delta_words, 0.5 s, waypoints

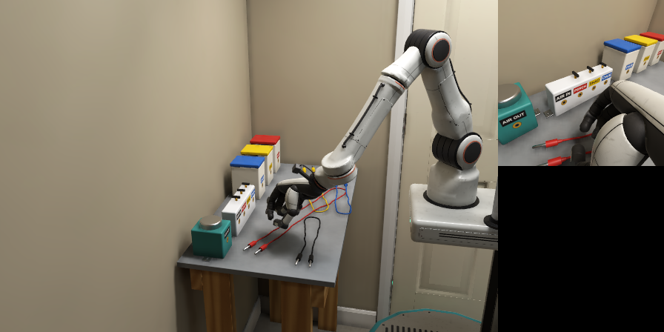R 44 703 1310, -49 85 -18, -33 0 94, 11, tips 24 43 155, 25 90 157, 9 62 105, -15 57 94, -30 56 85. Base. Camera 1624, -2 36 93, 100 4 0

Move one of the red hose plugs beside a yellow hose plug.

R left 22 down 55 near 37 ccw 3 close 1t500500500i499500500m500501500r500500500l500500500 B500500500
